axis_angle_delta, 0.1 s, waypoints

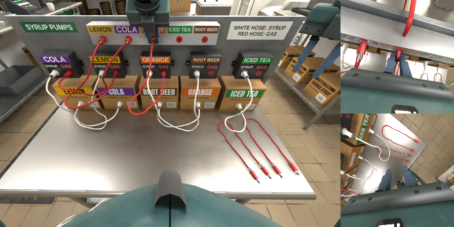R 421 -333 354, 0 -1 -100, -70 -71 1, 30. L 620 57 360, 55 0 -84, -1 -100 0, 14. Base. Head 0 46. Camera 109 0 520, 70 0 -72, 0 -100 0

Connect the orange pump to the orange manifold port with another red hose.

right position: 0.1 0.0 -0.1; rotation: -0.38 -0.48 0.79 0.2
left position: -0.3 -0.1 -0.1; rotation: -0.38 -0.42 -0.82 0.3; gripper: 0.0
base: -0.1 0.0 0.0
head: -1.0 -0.7
